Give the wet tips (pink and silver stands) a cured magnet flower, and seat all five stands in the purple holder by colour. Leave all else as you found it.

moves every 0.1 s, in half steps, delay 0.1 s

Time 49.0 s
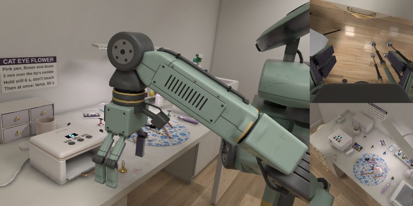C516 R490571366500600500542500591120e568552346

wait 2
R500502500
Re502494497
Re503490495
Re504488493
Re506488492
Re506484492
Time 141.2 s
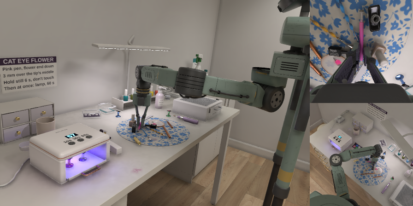C516 R492609533500600500400500508008e533539454

hold
hold
hold
R500500500500500500504
hold
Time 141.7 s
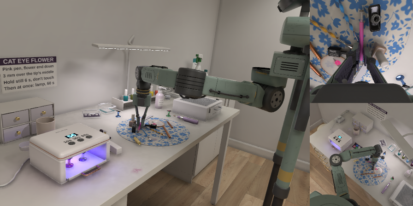C516 R492609533500600500400500508008e533539454

R500498500
R500488500
R500472500
R505458503500502500500
R515450513500508500500
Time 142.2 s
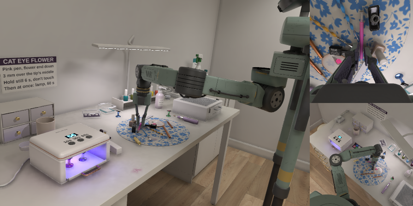C516 R492606533500600500400500508012e534538454

R538458533500520500500
R562472552500534500500e495480521
R581484570500550500500e489486534
R592492582498564499500e484494545
R596498587499572497500e479504559
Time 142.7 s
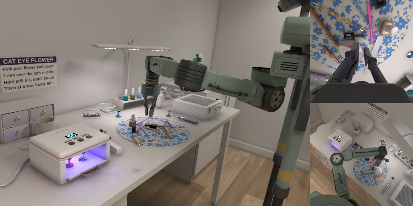C516 R504597543499600500405499531012e533533458

R596500587501574498500e481504564
R597500585501574498500
R597502585500574500500
R581504580500564500500
R561500570501552498500e491506574
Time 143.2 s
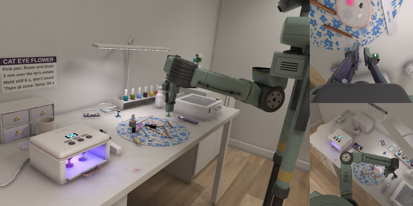C516 R529597566499600500445500584012e528534476

R531492562501542498500e496498563
R505486554501532498500
R490494539501522498500
R490506522500510500500
hold
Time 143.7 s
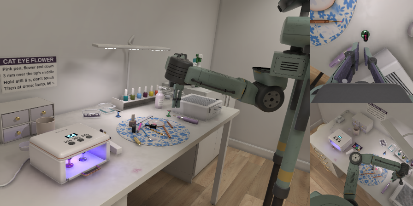C516 R536596581500600500478500598012e527535492

hold
R500500500
hold
hold
hold
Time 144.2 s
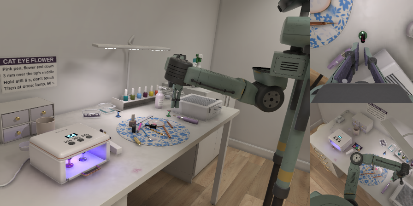C516 R536597582500600500479500598012e526536493

R488506499500500500510
R477514499
R471524497
R471528497
R481524499
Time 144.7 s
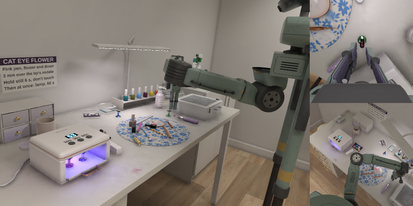C516 R532599582500600500479500598022e526538492

R493518500
R500510500
hold
hold
hold
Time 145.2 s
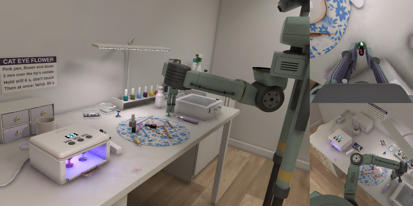C516 R529603582500600500479500598022e526540492

hold
hold
hold
R499500502
hold
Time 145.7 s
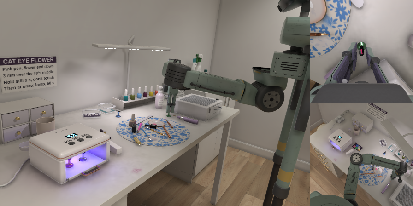C516 R529603582500600500479500598022e526540492

hold
hold
R500500500500500500488
hold
hold
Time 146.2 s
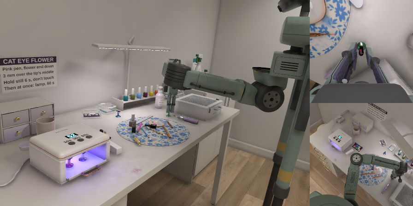C516 R529603582500600500479500598022e526540492

hold
R500498500500500500497
hold
R500492500
R500480500e503482499
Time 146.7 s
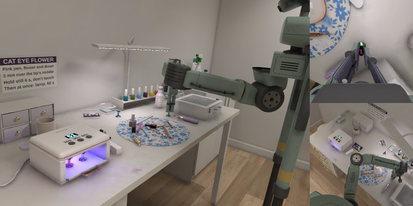C516 R529603582500600500479500598011e526540492

R501470488
R499468470
R499472441
R496478413
R493482396e514492394
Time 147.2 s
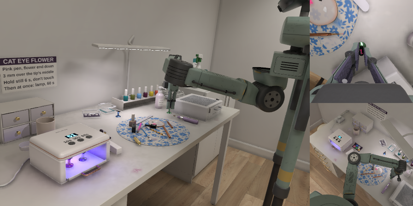C516 R529596574500600500479500598011e527536480

R490486390e522492389
R487486387e529494389
R482486388e536498394
R468482398e537500407
R450478410e535500424
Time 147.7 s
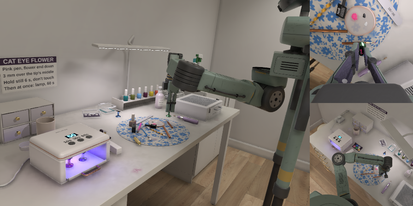C516 R526592548499600500479499598011e533535457

R430474436e522498457
R412476455e510498482
R404482456e504498493
R408494443500500500500e510506482
R414502427e514512473
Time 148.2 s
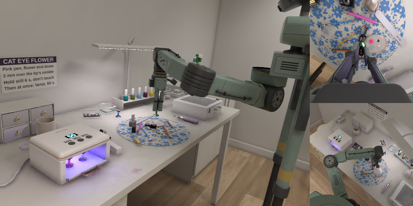C516 R507587531500600500479500598011e538535446

R419504420e514512473
R416504424e510508482
R413502429e501508496
R411500432e498502503
R412498433499502502500
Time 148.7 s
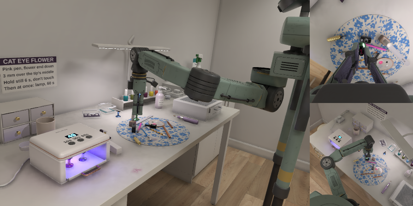C516 R483587510501600500479500598011e540538441

R411500432
R410502429
R415506433e486502524
R420510436e480502533
R432514447499500502500e479506534
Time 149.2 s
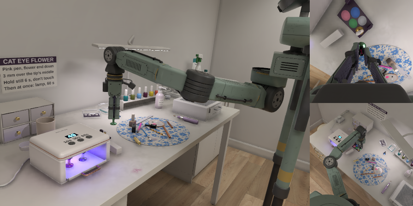C516 R462588493501600501480500598011e537539446

R456522468e487512523
R477518487e492508512
R491510496
hold
hold
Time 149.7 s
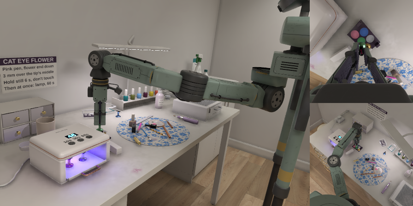C516 R452591485501600500480500598011e534541451

hold
R497506501502500494500
R494516498503500485500
R494534501504500481500
R497544501502500482500
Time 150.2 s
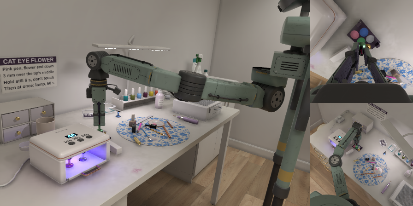C516 R451593485505600501480500598011e533542455

R500538500502500489500
R500526500
R498512499
R498508499
R496504499
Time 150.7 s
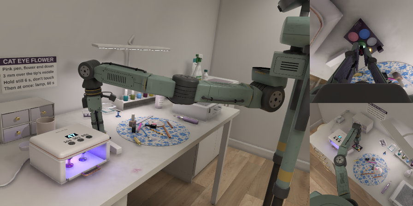C516 R451601485514599503480500598011e530547461

R496502499499500502500
R499502502498500511500
R504504501496500517500
R507504500496500519500e523492441
R507502500497500515500
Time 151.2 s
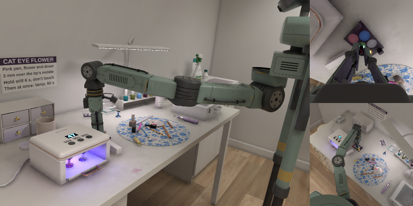C516 R450602485507600501480500598011e532547456

R504502501499500509500
hold
R500500500
hold
R500500500501500498506
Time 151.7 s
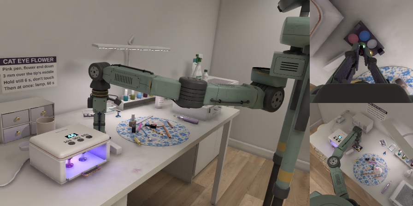C516 R451603485500600500480500598011e534546450

R500500500
R500500500500500500500
hold
R500498500
R500486500
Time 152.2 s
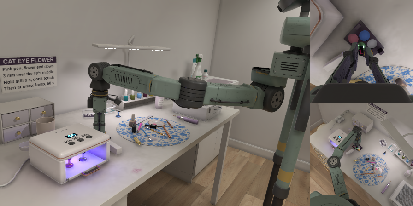C516 R451603485500600500480500598017e534546450

R501472506
R503462524
R506466548
R510484577500508500500
R511502597500516500500e481494543
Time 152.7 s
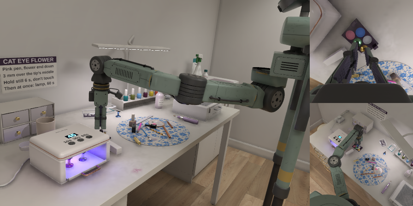C516 R452596490500600500480500598017e534543452

R513512608500524500500
R515510609500530500500
R515512609500534500500
R514512611500538500500e479506566
R512510607500538500500e484498569
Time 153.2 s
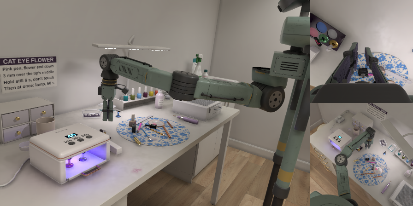C516 R456598520500600500506500600017e528544468

R513504613500538500500
R513502613500534500500
R511500609502528501500
R510502606502520501500
R509502598500514500500e503498584
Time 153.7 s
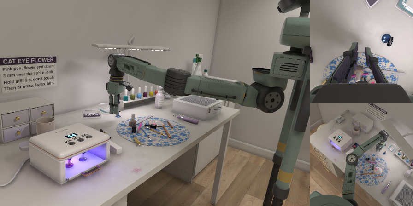C516 R459599546500600500533500594017e525545486

R508500578
R505498547
R501502520
hold
R500500500502500501500
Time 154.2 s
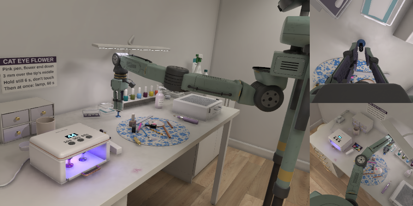C516 R461599563500600499539500592017e526545502

hold
hold
R497508498500500500509
R495518497500498500500
R497522498
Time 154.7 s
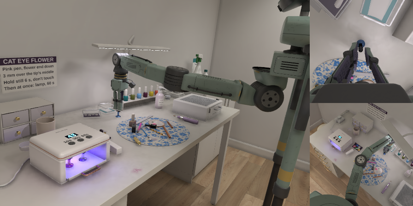C516 R460600563500600500539500592018e526545501

R500518500
R500510500
hold
hold
hold
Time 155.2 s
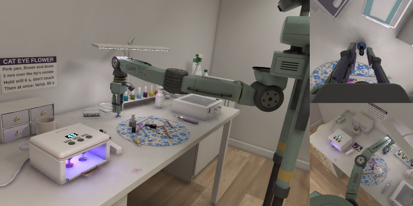C516 R460603563500600500538500592026e526547501

R500500500500500500483
hold
hold
hold
hold
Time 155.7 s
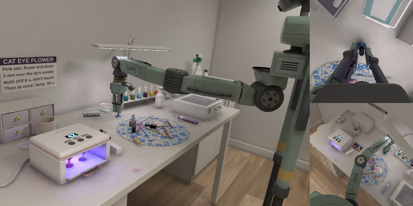C516 R460603563500600500538500592014e526547501

hold
R499492497
R499480494
R497474476
R492480448500502500500
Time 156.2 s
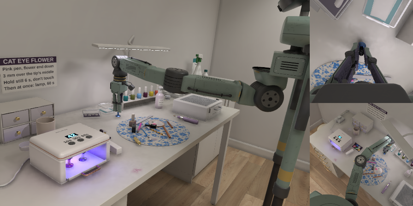C516 R460602562500600500538500592012e526546500

R486490418500504500500e497488433
R482496398500506500500
R480498387500508500500
R480498390501510498500
R482492388499510497500e512494429
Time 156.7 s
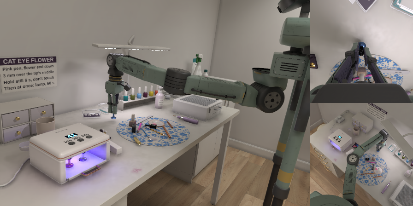C516 R456599541499600500542500591012e525545483

R480480390498512499500e514486437
R481466393500512500500e510482446
R479460392500512500500e510482453
R478466398500510500500e514482461
R474476395498508499500e510488475
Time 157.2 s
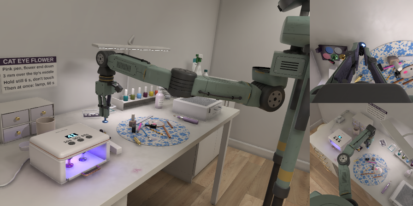C516 R451593512500600501552500586012e528542467

R472484396498506499500e511492481
R473494409500504500500
R478504429
R486514457
R494516484
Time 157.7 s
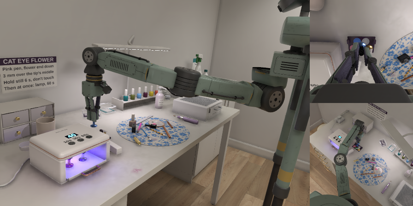C516 R444589488500600501556499583012e530540462

hold
R500504500
hold
hold
R496508502495502494500
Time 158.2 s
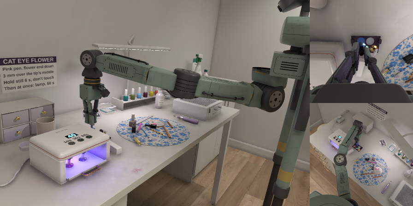C516 R444592485500600500556500583012e530542462

R492516504492502487500
R494532505490500483500
R498540503490500486500
R501536503493500493500
R500526500495500497500
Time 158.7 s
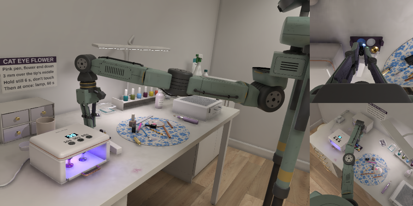C516 R442597486510599494556499583012e526544480

R499514497
R499508502
R496504502
R493502503501500503500
R493502503504500505500
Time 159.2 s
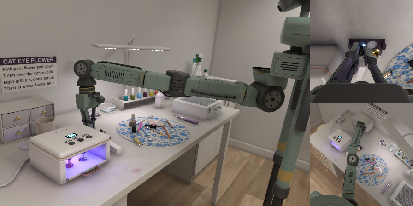C516 R442602486512599492556500583012e525547486

R499502497506500509500
R505502496508500510500
R508502496508500513500
R507504497509500511500e520498424
R505502496508500510500
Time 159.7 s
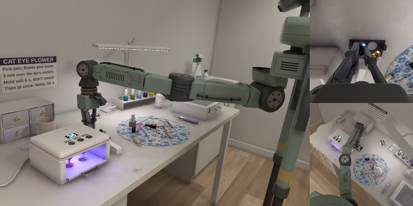C516 R442602486504600496556501583012e528547468

R503500499
hold
R500500500501500498500
hold
hold
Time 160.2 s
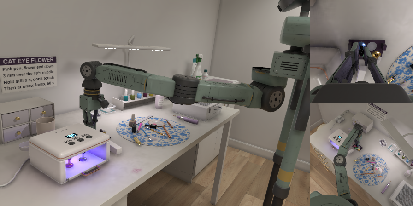C516 R443602486500600500556500583012e530547461

R500502500500500500505
hold
R500500500
hold
hold
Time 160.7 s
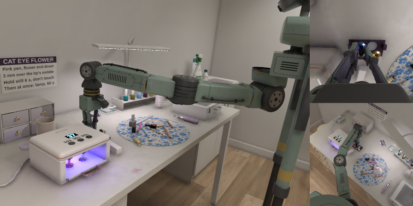C516 R443603486500600500556500583017e530547461

R500490500
R500476500
R507456493500496500500
R517440482501488498500
R534428458504474498500
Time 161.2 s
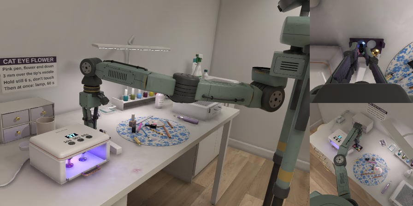C516 R444598485500600500555500583017e530545460

R548426436504460498500e539462425
R554432413507448497500e550464413
R554442399509438497500e554472413
R546464389511432498500e557490416
R539482382511430498500e556496425
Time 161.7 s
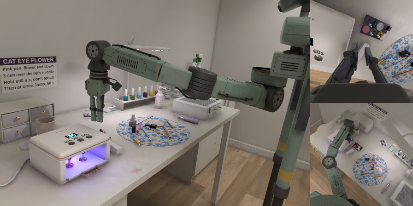C516 R455580467500600505520495598017e541536442

R535496374510428500500
R531500376510430500500
R527512375509430501500
R522524379508428503500e554514449
R511544401507434504500e545522458
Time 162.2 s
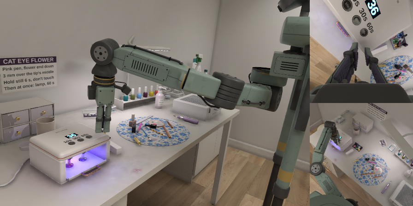C516 R464578436494599513458486590017e555538424

R504560430505444506500e535530466
R498576464504456505500e527540475
R492580490502466504500e518540484
R492570504502478501500
R494544505
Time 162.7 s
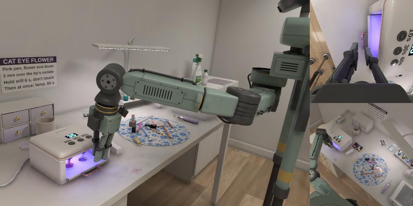C516 R465595420484598513422479560017e564546415

R498522503
R499508502
hold
hold
hold
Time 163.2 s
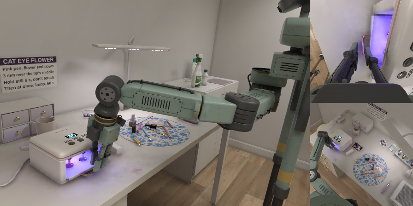C516 R464601421483598512420479557017e564549415

hold
hold
hold
hold
hold
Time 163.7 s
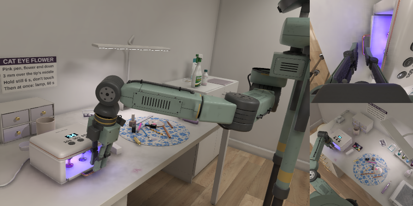C516 R464601421483598512420479557017e564549415

hold
hold
hold
hold
hold
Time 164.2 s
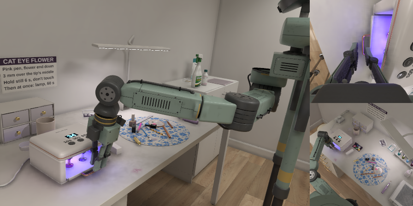C516 R464601421483598512420479557017e564549415

hold
hold
hold
hold
hold
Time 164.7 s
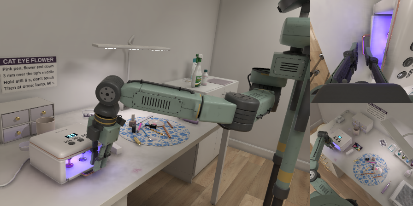C516 R464601421483598512420479557017e564549415

hold
hold
hold
hold
hold
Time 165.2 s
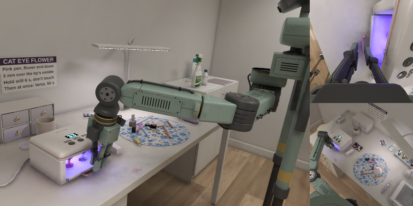C516 R464601421483598512420479557017e564549415

hold
hold
hold
hold
hold
